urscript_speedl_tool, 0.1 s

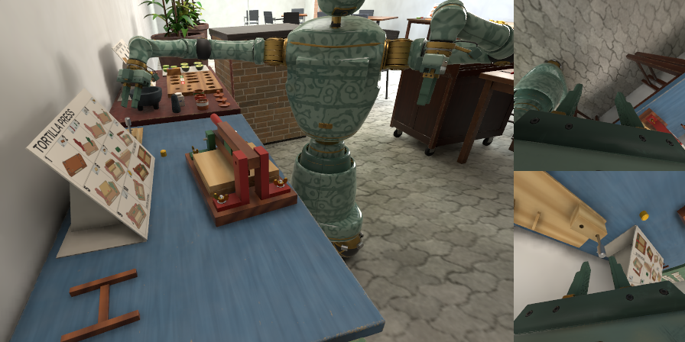R -468 320 1035, -19 82 -54, 94 0 -34, 35. L 472 270 831, -12 98 -16, -60 -20 -77, 60. Base. Camera 483, -2 51 86, 100 3 0

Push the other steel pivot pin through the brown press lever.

speedl(in_tool([0.001, 0.000, 0.008, 0.02, -0.02, 0.03]), a=5) # right
rq_move(175) # right
speedl(in_tool([0.000, 0.000, 0.000, 0.00, 0.00, 0.00]), a=5) # left
rq_move(116) # left
set_base([0.000, 0.000, 0.00])
